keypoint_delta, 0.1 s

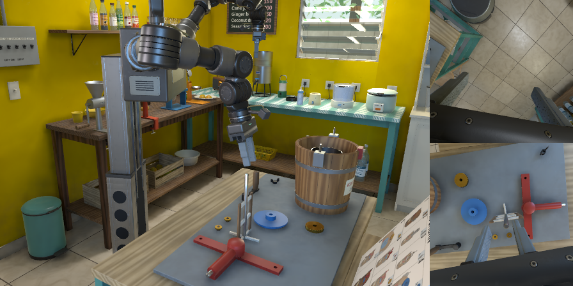R 108 363 998, 23 97 -12, -43 -1 -90, 38. L 220 114 1930, 0 100 0, 12 0 99, 110. Base. Camera 640, 0 30 95, 100 -1 0

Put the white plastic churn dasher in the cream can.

R493511495505500497499501499 L501500501 B500500500
